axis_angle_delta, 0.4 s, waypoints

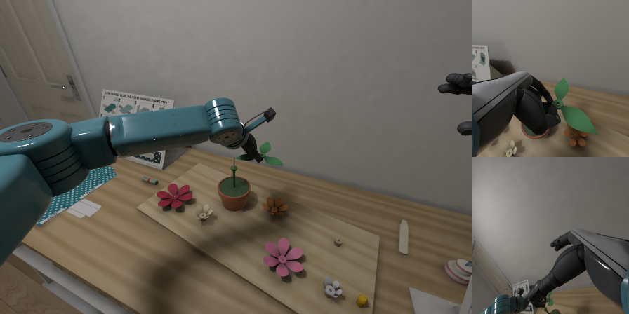R 503 -211 457, 26 97 -3, 94 -24 23, 96, tips 15 -12 123, 21 106 124, 4 106 125. L 670 71 223, 21 -50 -84, -87 -48 7, 2, tips 18 -34 107, 19 -56 108, 6 -45 64. Base. Camera 169 20 549, 82 19 -55, 22 -97 0

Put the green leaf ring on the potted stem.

right position: 0.0 0.0 0.0
left position: 3.3 9.7 0.4; rotation: 0.16 0.09 0.98 16.3; gripper: 0.1; thumb: 0.0 -0.2 -0.2; index: 0.0 0.4 -0.2; middle: 0.0 0.0 0.0
base: 0.0 0.0 0.0
